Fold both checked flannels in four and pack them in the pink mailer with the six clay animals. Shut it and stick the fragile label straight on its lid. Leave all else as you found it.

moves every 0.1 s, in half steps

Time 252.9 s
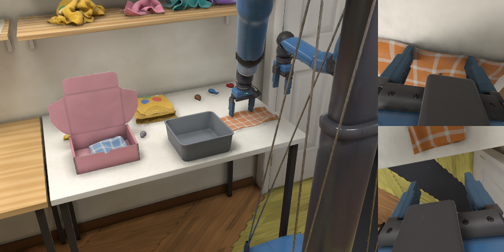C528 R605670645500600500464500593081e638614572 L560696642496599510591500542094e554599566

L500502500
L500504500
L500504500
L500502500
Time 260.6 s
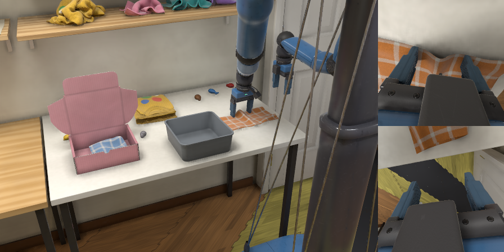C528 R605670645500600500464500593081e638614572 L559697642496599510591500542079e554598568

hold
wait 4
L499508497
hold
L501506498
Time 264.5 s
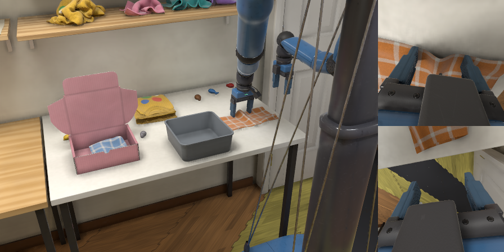C528 R605670645500600500464500593081e638614572 L560697642495599510591500542079e554597568

hold
hold
L499508497
L499508497498500499495
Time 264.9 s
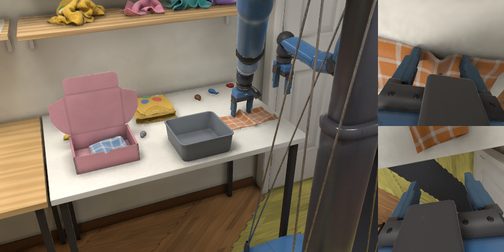C528 R605670645500600500464500593081e638614572 L560697642496599510591500542073e554597569

L499506497
L499506497501500498497
L499506497501500498490
L499506497500500500500
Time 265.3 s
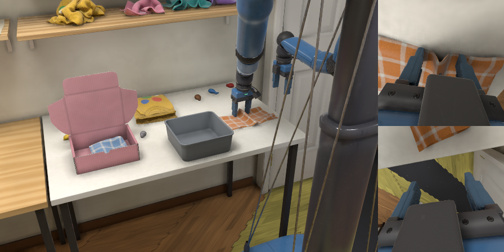C528 R605670645500600500464500593081e638614572 L559697642496599510591499542058e554597568

L501506498500500500509
hold
hold
hold
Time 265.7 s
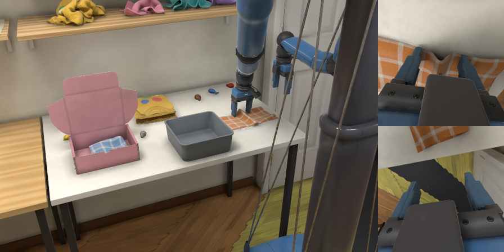C528 R605670645500600500464500593081e638614572 L560697642496599510591500542067e554597569

hold
L499506497500500500495
hold
hold
hold
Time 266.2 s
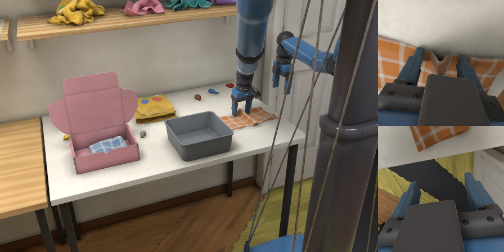C528 R605670645500600500464500593081e638614572 L560697642496599510591500542062e554597569

L499506497501500498495
hold
L499508497500500500497
L499506497500500500490
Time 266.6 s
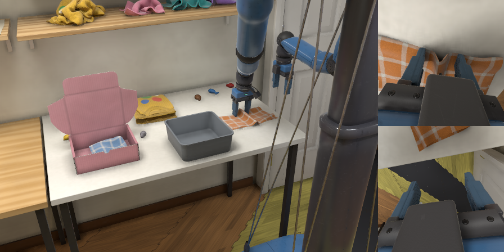C528 R605670645500600500464500593081e638614572 L560697642496599510591500542048e554597569

hold
L499506497500500500509
hold
hold
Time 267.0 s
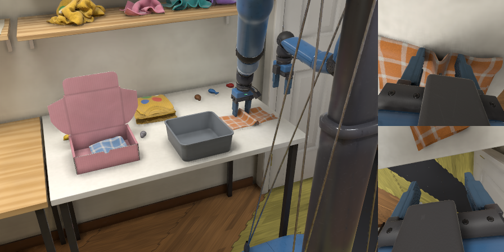C528 R605670645500600500464500593081e638614572 L560697642496599510591500542056e554597569

hold
hold
L499508497500500500495
hold
L499506497
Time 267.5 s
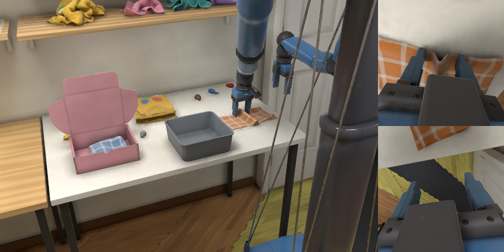C528 R605670645500600500464500593081e638614572 L560697642496599510591500542052e554597569

hold
hold
hold
L499508497500500500495
hold
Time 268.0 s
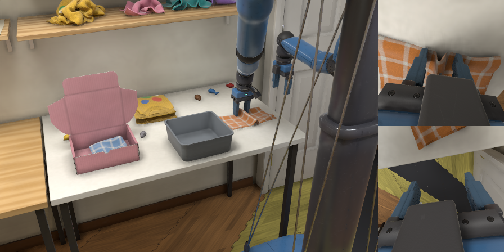C528 R605670645500600500464500593081e638614572 L560697642496599510591500542047e554597569

L499506497501500498497
hold
hold
hold
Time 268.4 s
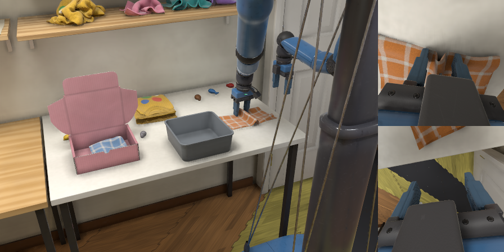C528 R605670645500600500464500593081e638614572 L560697642496599510591499542044e554597568

L499508497500500500497
hold
L499506497
hold
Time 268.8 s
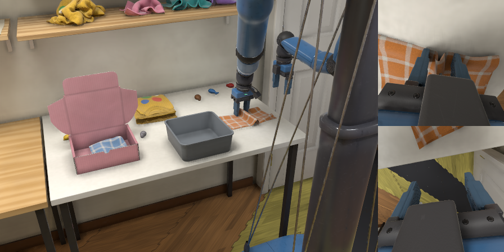C528 R605670645500600500464500593081e638614572 L560697642496599510591500542041e554597569

L499506497500500500495
L499508497
L499508497500500500497
hold
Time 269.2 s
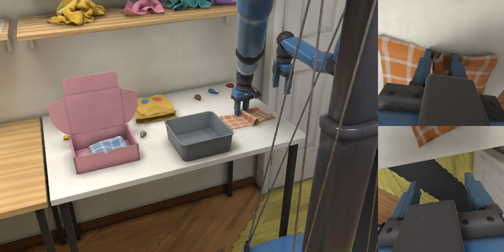C528 R605670645500600500464500593081e638614572 L559697642496599510591500542033e554597569

L499506497
hold
L499508497498500499497
hold
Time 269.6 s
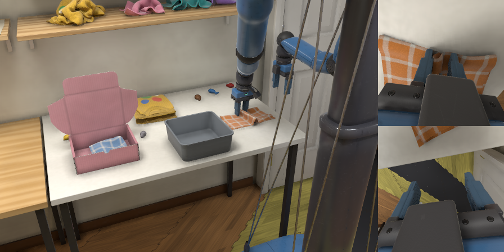C528 R605670645500600500464500593081e638614572 L559697642496599509591500542030e554597569

L500506496
hold
L499508497
hold
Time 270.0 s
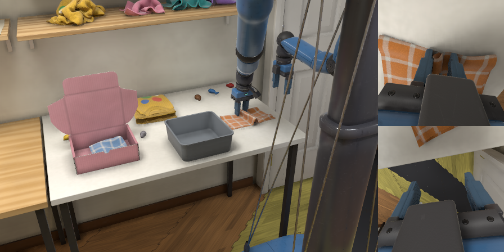C528 R605670645500600500464500593081e638614572 L559697642496599509591500542030e554596569

hold
hold
L500498500
L500494496500500500508
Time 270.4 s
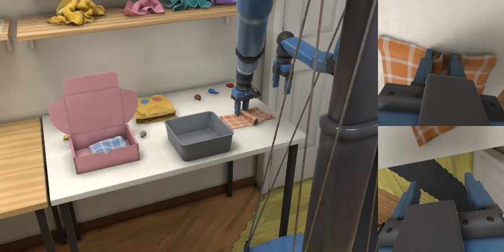C528 R605670645500600500464500593081e638615572 L560697642496600509591500542030e554597569

L501488494498500499500
L504482489497500498515
L512484472495498497500
L519490456493498496514
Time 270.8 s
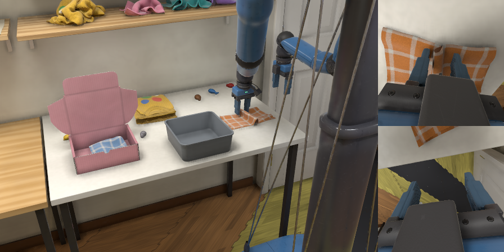C528 R605670645500600500464500593081e638614572 L561694639498600507591499542045e554601563

L522498450490498497500
L521504457492498498500
L513508473495500497500
L507510488497500498500
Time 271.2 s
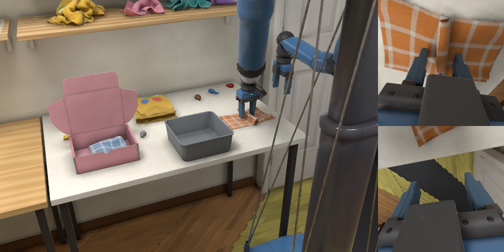C528 R605670645500600500464500593081e638614572 L565694630500600501590500543047e554606556

L502508497
L501508498500500500497
L500504500
hold
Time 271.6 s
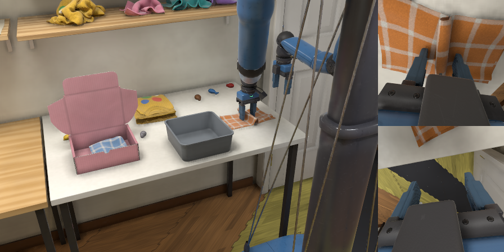C528 R605670645500600500464500593081e638614572 L565696629500600501590500543047e554605556

hold
hold
hold
hold
L500500500500500500487
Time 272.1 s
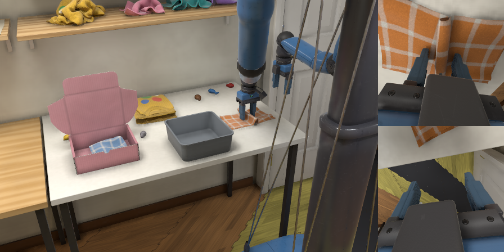C528 R605670645500600500464500593081e638614572 L565696630500600501590500543037e554605557

hold
hold
hold
L500500500500500500486
hold
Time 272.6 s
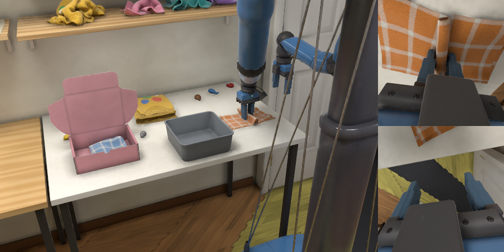C528 R605670645500600500464500593081e638614572 L565696630500600501590500543017e554605557

L500500500500500500497
L500500500500500500492
L501498498500500500493
hold
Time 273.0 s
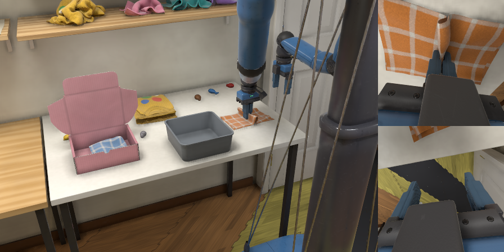C528 R605670645500600500464500593081e638614572 L565696630500600501590500543007e554605557

hold
hold
hold
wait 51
L498488499
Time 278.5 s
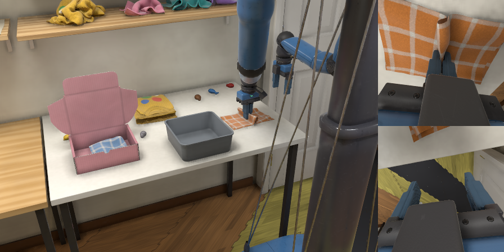C528 R605670645500600500464500593081e638614572 L565696629500600501590500543007e554606556

L498474499
L500462500
L500454500
L498450499498500499500
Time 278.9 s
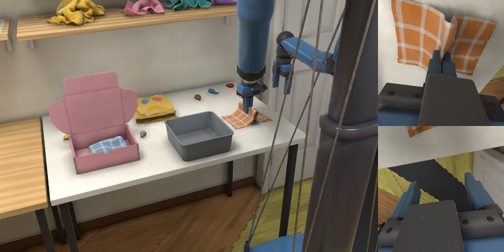C528 R605670645500600500464500593081e638614572 L565687629500600501590500543007e554608553

L497450498
L497450498499502502500
L497450498499504502500
L494450494498504499500
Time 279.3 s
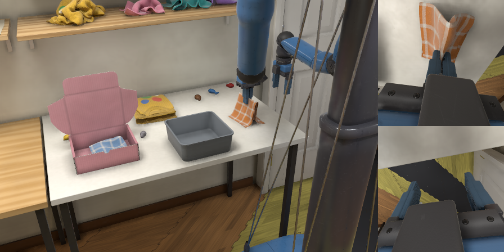C528 R605670645500600500464500593081e638614572 L564675629500600500591500541007e553609550

L493450491498504499500
L492450490500504500500
L490452489500506500500
L488456488
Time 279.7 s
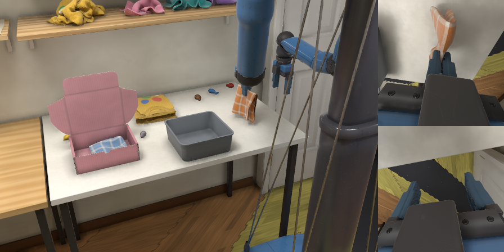C528 R605670645500600500464500593081e638614572 L562665627500600500592500538007e552610548

L489462487499504502500
L492470490
L494476494500502500500
L496486495
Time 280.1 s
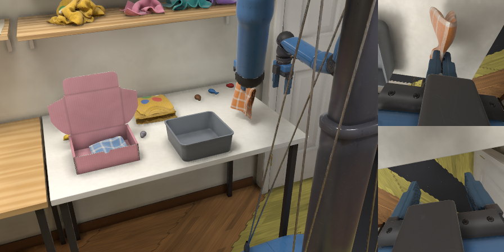C528 R605670645500600500464500593081e638614572 L560658625500600500593500536007e552611546

hold
hold
hold
hold
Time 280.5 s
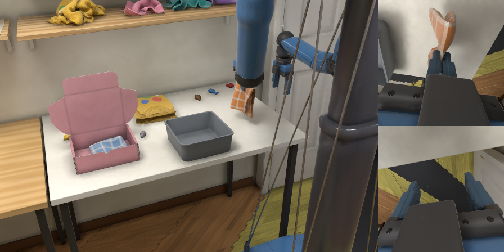C528 R605670645500600500464500593081e638614572 L560658625500600500593500536007e551611546

hold
hold
hold
hold
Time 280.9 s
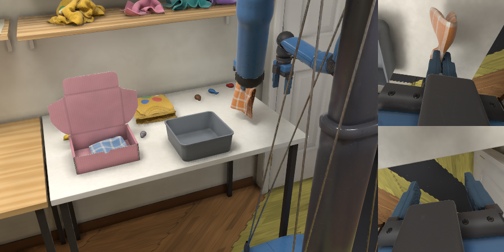C528 R605670645500600500464500593081e638614572 L560658625500600500593500536007e551611546

hold
hold
hold
hold
hold
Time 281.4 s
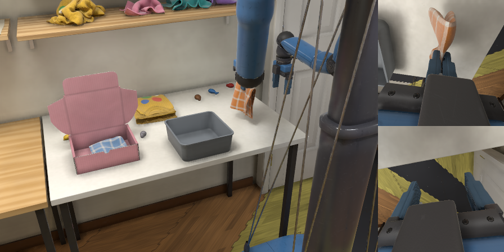C528 R605670645500600500464500593081e638614572 L560658625500600500593500536007e551611546

hold
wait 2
L488482493502500501500
L473462487506500501500
L458446477511500504500
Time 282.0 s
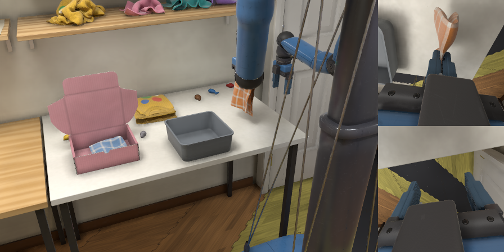C528 R605670645500600500464500593081e638614572 L557654623499600502593500536007e551612544

L445438470513500505500
L438448468513500505500
L435462469510500506500
L430476469506500506500
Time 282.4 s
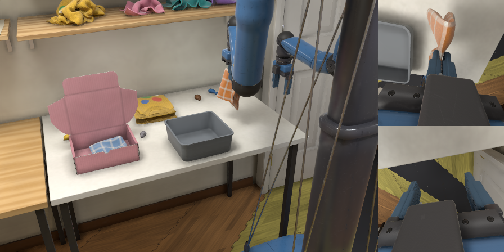C528 R605670645500600500464500593081e638614572 L544643616496599512593500536007e547615535

L428486469503500506500
L424492467503500506500
L419492464503500506500
L417494463503498506500
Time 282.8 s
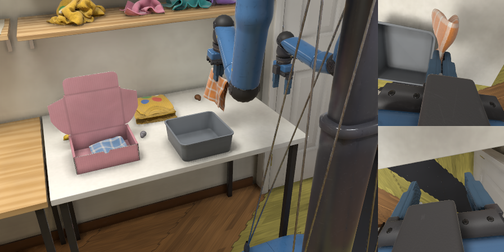C528 R605670645500600500464500593081e638614572 L527640609491599515593503536007e545616529

L417496463500498507500
L416496465500500507500
L416498465501500505500
L419500464499498506500
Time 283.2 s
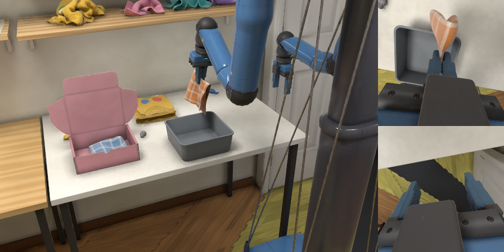C528 R605670645500600500464500593081e638614572 L509640601487598516593506537007e542617524

L420498462494498506500
L420498462493500505500
L422500463491500504500
L420500462491498504500
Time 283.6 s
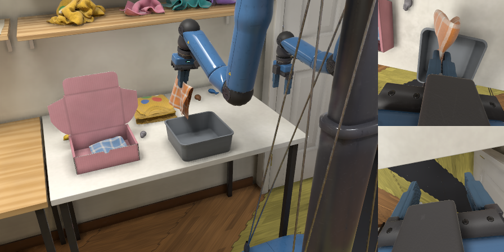C528 R605670645500600500464500593081e638614572 L491640593485598511592510537007e539616525

L419498464491498504500
L419500464491498504500
L420500462491498504500
L422498463491500504500
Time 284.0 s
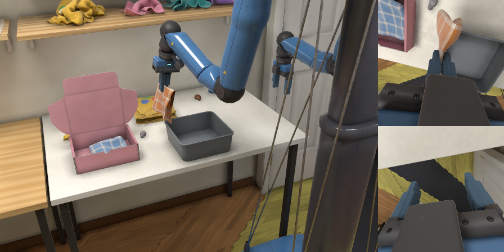C528 R605670645500600500464500593081e638614572 L473640584482598505592515537007e532615528

L421498465493500505500
L418500466494500503500
L418502466492500502500
L420502467491498504500
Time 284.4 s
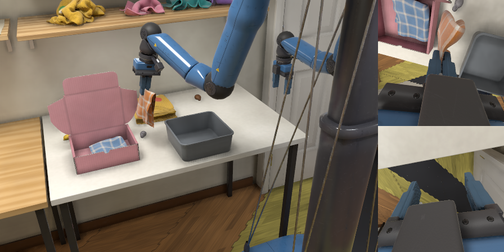C528 R605670645500600500464500593081e638614572 L455640577481598499592518536007e524612531

L419504469491498504500
L419506469491500504500
L420506467493500505500
L420510467495500504500
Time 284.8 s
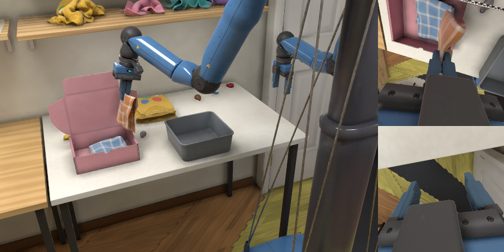C528 R605670645500600500464500593081e638614572 L437642569478597492591523535007e514608533

L420514470495500504500
L420522470497500505500
L422532471
L427538474500500504500
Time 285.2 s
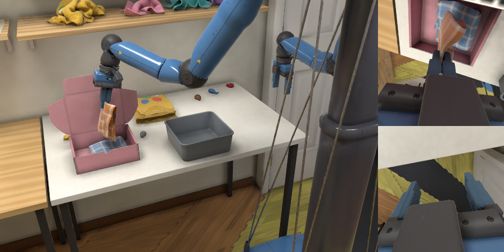C528 R605670645500600500464500593081e638614572 L419647562477597490590525535007e503603533

L435542476499500506500
L447548480
L458552485500500504500
L471546490
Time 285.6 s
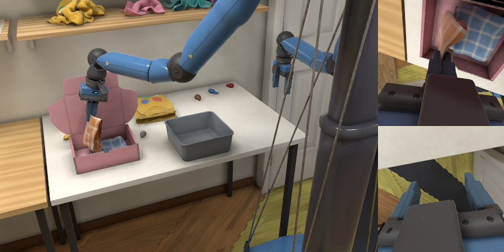C528 R605670645500600500464500593081e638614572 L406658558474596489590528534007e495598533

L481536493
L490520497
hold
L502500501
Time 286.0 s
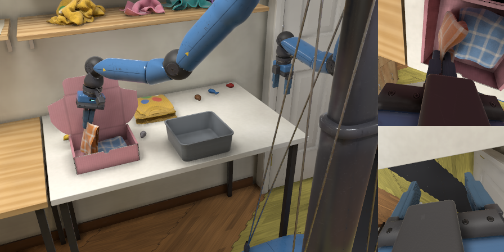C528 R605670645500600500464500593081e638614572 L404663557473596489589529534007e493596533

hold
hold
hold
hold
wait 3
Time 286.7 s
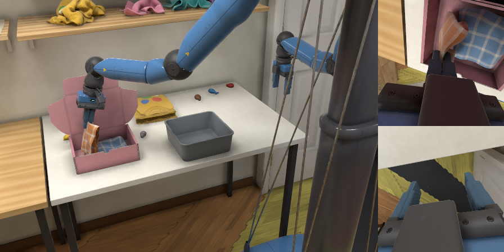C528 R605670645500600500464500593081e638614572 L404663557473596489589529534007e493596533

L489504496498500503500
L478510494498500508500
L481522496498500508500
L494532499499500506500
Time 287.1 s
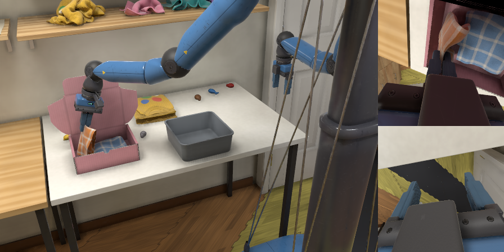C528 R605670645500600500464500593081e638614572 L400667556469594488588533534007e491595534

L506536501
L518538506
L526536511
L532532512
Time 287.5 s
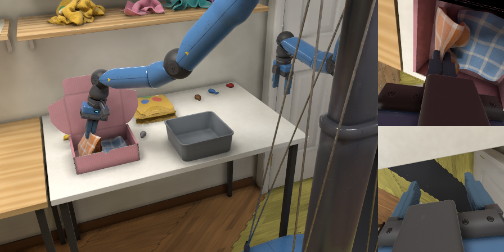C528 R605670645500600500464500593081e638614572 L405675558468594488588534534007e493596534

L532530512499500502500
L532530512
L532530512
L532530512
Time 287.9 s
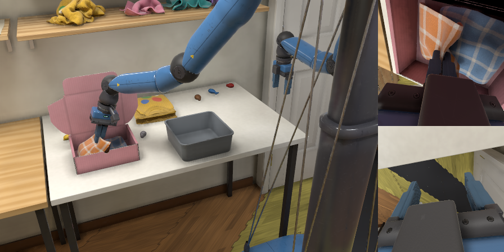C528 R605670645500600500464500593081e638614572 L412682560468594487587535534007e498600535

L534528513
L535528511
L531526511
L526522511
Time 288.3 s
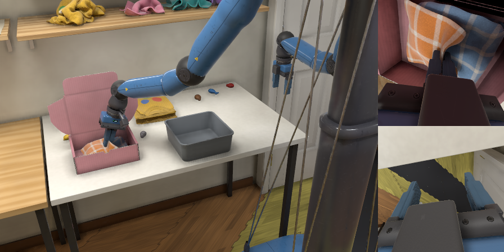C528 R605670645500600500464500593081e638614572 L419688563468594487587535534007e503602535

L521518508
L518514506
hold
hold
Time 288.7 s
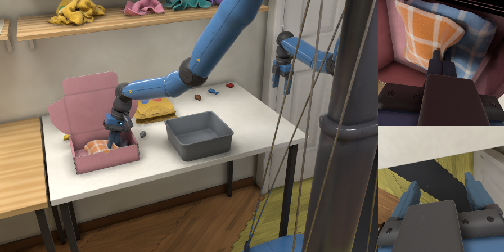C528 R605670645500600500464500593081e638614572 L422690564468594487587535534007e505603535

L500500500
hold
L502498501
L506498501501500498500
L512498503
L513496505501500498500
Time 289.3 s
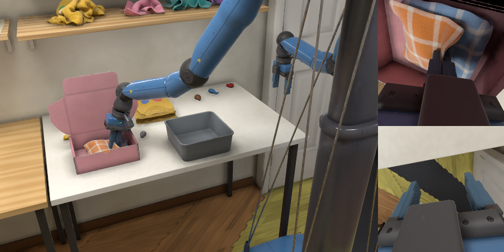C528 R605670645500600500464500593081e638614572 L423690564468594488588534534007e506604535

L515498506502500497505
L510498503
L506498501500500500511
hold
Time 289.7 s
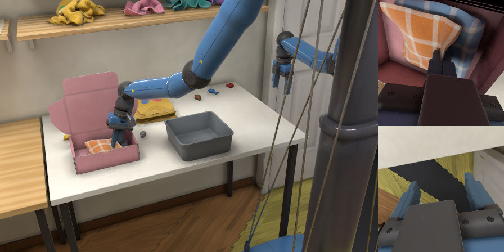C528 R605670645500600500464500593081e638614572 L425689565470595489588533534010e508605534

hold
hold
L500498500501500498503
L506490501502500497500
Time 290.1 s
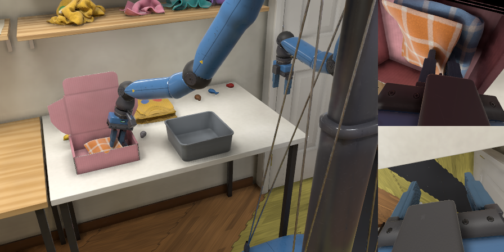C528 R605670645500600500464500593081e638614572 L425689565470595489588532534021e508605534

L513482505501500494500
L519474507502502492500
L524464507502500492504
L522456506503500490500
